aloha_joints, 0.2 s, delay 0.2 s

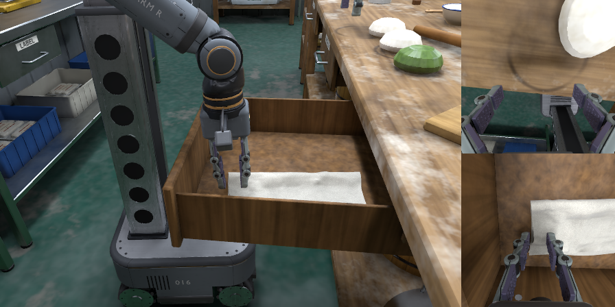R joints -48 39 100 32 -46 -79, 163 -389 694, 7 0 -100, 100 -4 7, 28. L joints 22 0 77 0 -99 0, 532 216 855, 0 0 -100, 0 -100 0, 106. Torso joints 805. Camera 164 -908 1079, 0 84 -54, 100 -1 -3
[0.379, -0.001, 1.352, -0.002, -1.731, -0.001, 1.00, -0.842, 0.675, 1.739, 0.559, -0.795, -1.379, 0.27, 0.805]

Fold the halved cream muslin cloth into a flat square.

[0.378, -0.001, 1.353, -0.002, -1.731, -0.001, 1.00, -0.792, 0.615, 1.666, 0.547, -0.779, -1.437, 0.27, 0.805]
